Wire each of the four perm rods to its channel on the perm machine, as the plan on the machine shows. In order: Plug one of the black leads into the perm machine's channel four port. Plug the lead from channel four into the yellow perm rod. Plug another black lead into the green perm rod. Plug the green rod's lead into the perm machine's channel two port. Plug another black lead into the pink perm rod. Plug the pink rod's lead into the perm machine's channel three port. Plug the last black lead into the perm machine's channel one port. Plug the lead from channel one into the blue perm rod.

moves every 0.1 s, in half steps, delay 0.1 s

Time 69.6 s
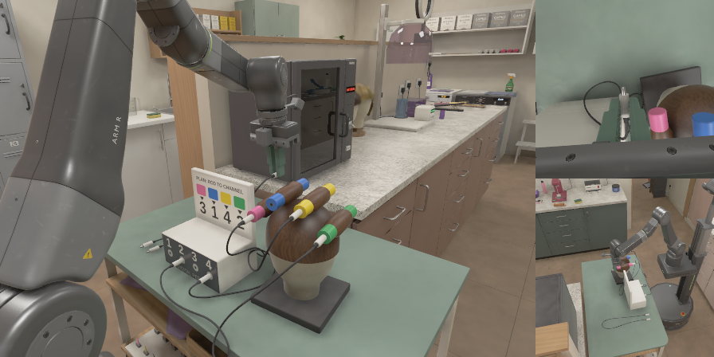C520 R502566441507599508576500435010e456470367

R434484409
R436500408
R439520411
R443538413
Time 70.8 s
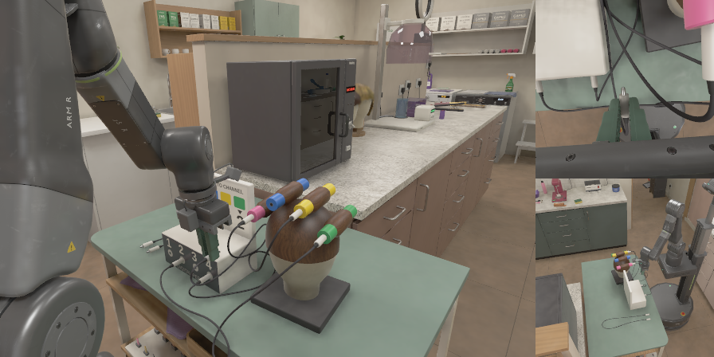C520 R467598398507600507576499435010e441461348

R423568536
R421556547
R437546554
R459538552
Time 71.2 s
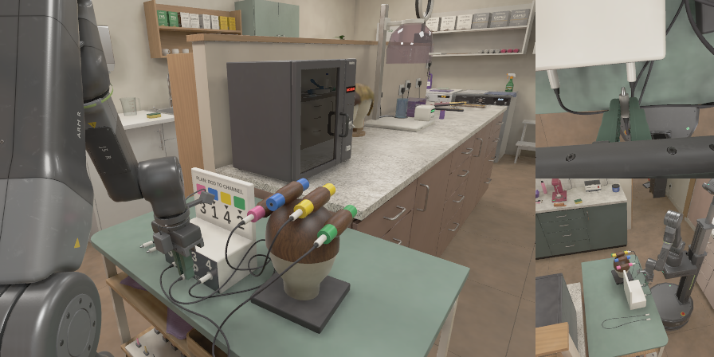C520 R451613407507600507576499435010e434469367

R486526542
R505514527
R510504513
R504500502
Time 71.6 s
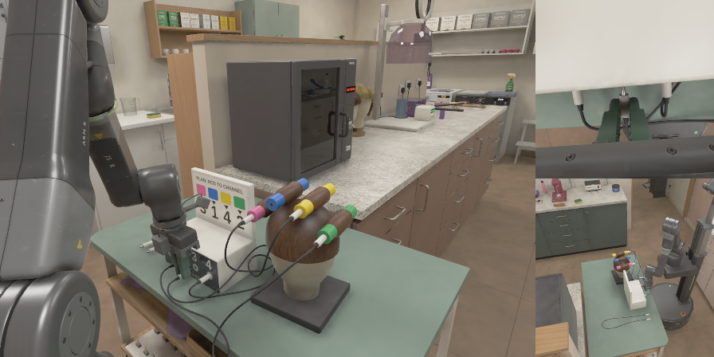C520 R448618415507600507576500435010e431475377

hold
hold
R503498505
R506496510
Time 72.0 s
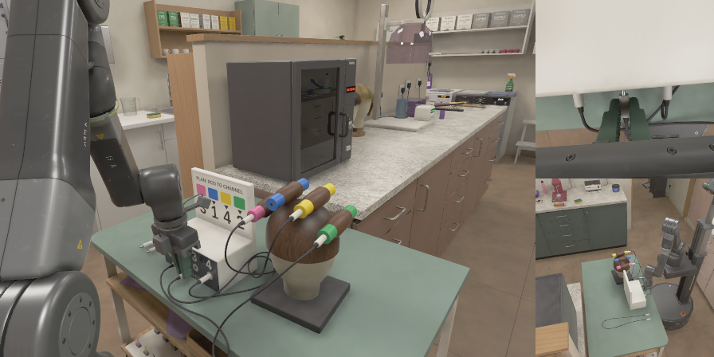C520 R448618415507600507576500435010e431475377

R510496513
R512498511
R513500513
R516498518
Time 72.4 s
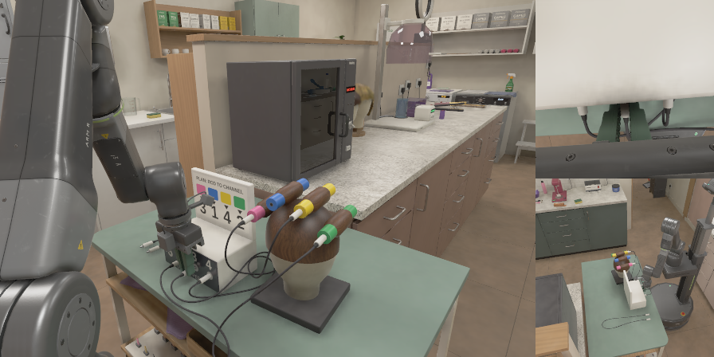C520 R450618418506600506576499435010e432476378

R516498518
R515498517
hold
hold
